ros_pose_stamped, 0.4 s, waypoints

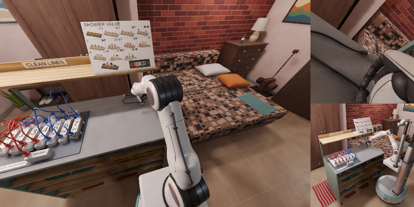R 757 55 869, 0 -11 -99, 97 -24 2, 0, tips 25 53 153, 26 82 155, 9 64 89, -14 61 79, -31 60 72. Base. Head -15 43. Camera 22 135 1542, 71 -19 -68, -26 -97 0
pose: {position: {x: 0.7574, y: 0.0553, z: 0.8686}, orientation: {x: 0.786, y: 0.616, z: -0.036, w: 0.043}}
gripper: {position: 0.0000}
thumb: {thumb_x: 0.0250, thumb_y: 0.0535, thumb_z: 0.1531}
index: {index_x: 0.0258, index_y: 0.0816, index_z: 0.1550}
middle: {middle_x: 0.0089, middle_y: 0.0636, middle_z: 0.0891}
ring: {ring_x: -0.0140, ring_y: 0.0606, ring_z: 0.0792}
little: {little_x: -0.0312, little_y: 0.0597, little_z: 0.0721}
base: {forward: 0.0000, left: 0.0000, turn_left: 0.000}
head: {pan: -0.262, tilt: 0.750}

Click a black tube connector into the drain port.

pose: {position: {x: 0.7091, y: 0.0682, z: 0.8686}, orientation: {x: 0.857, y: 0.513, z: -0.042, w: 0.035}}
thumb: {thumb_x: 0.0270, thumb_y: 0.0685, thumb_z: 0.1461}
index: {index_x: 0.0286, index_y: 0.0656, index_z: 0.1471}
middle: {middle_x: 0.0089, middle_y: 0.0631, middle_z: 0.0894}
ring: {ring_x: -0.0142, ring_y: 0.0604, ring_z: 0.0795}
little: {little_x: -0.0301, little_y: 0.0587, little_z: 0.0725}
base: {forward: -0.0001, left: 0.0001, turn_left: 0.000}
